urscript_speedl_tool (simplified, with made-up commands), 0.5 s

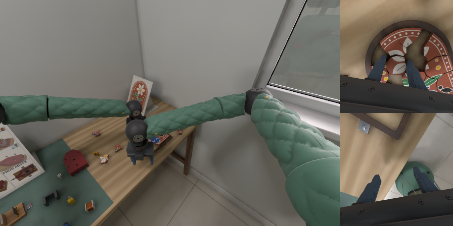R -125 595 387, 0 100 0, 100 0 2, 72. L -192 638 626, -2 99 14, 99 0 15, 44. Base. Camera 1429, 0 61 79, 100 0 0

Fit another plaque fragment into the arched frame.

right: speedl(in_tool([0.000, 0.000, 0.000, 0.00, 0.00, 0.00]), a=5)
right: rq_move(89)
left: speedl(in_tool([0.001, -0.005, 0.004, 0.00, 0.00, 0.00]), a=5)
left: rq_move(118)
set_base([0.000, 0.000, 0.000])
